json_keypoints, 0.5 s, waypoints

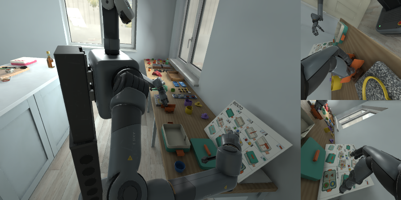R 487 -387 200, 66 0 -75, 53 70 48, 96, tips 17 -13 122, 29 106 123, 6 107 125, -18 107 121. L 575 297 43, 43 -17 -88, 37 93 0, 0, tips 17 -40 123, 24 -54 125, 6 -53 124, -13 -41 59. Base. Camera -87 -640 669, 42 78 -46, 90 -43 8
{"right": {"points": [407.5, -387.0, 289.5, 456.2, -427.3, 172.1, 518.0, -346.2, 227.3], "thumb": [16.8, -12.7, 121.9], "index": [29.1, 106.0, 123.5], "middle": [5.6, 107.0, 124.6], "ring": [-18.0, 106.8, 121.1]}, "left": {"points": [522.7, 317.8, 148.8, 578.5, 306.6, 42.7, 571.1, 288.0, 42.7], "thumb": [16.5, -39.9, 122.9], "index": [24.1, -53.6, 124.7], "middle": [5.6, -53.4, 124.2], "ring": [-13.3, -40.7, 59.3]}, "base": [0.0, 0.0, 0.000]}

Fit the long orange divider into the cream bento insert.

{"right": {"points": [407.5, -387.1, 289.7, 456.2, -427.4, 172.4, 518.1, -346.3, 227.5]}, "left": {"points": [515.0, 303.3, 206.1, 570.9, 292.1, 100.0, 563.5, 273.5, 100.0], "thumb": [19.8, -63.4, 112.2], "index": [23.1, -39.6, 118.8], "middle": [5.6, -41.6, 118.0], "ring": [-13.4, -42.2, 56.2]}, "base": [0.1, 0.0, 0.000]}
